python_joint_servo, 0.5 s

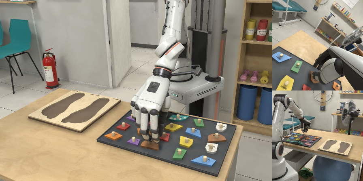R joints -42 30 85 -34 37 29, 623 470 69, 0 0 -100, 94 35 1, 16, tips 22 48 177, 34 85 178, 9 85 178, -14 57 94, -30 55 85. Torso joints 348. Camera 1140 1083 588, -53 -74 -40, -80 60 -4
arm.servo_j([-0.734, 0.515, 1.488, -0.596, 0.650, 0.509])
arm.gripper.move(0.016)
arm.move_thumb(0.022, 0.048, 0.177)
arm.move_index(0.034, 0.085, 0.178)
arm.move_middle(0.009, 0.085, 0.178)
arm.move_ring(-0.014, 0.057, 0.094)
arm.move_little(-0.030, 0.055, 0.085)
torso.move(0.348)

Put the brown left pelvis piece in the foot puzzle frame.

arm.servo_j([-0.716, 0.489, 1.528, -0.582, 0.628, 0.497])
arm.move_thumb(0.022, 0.047, 0.176)
arm.move_middle(0.009, 0.086, 0.178)
arm.move_little(-0.029, 0.055, 0.085)
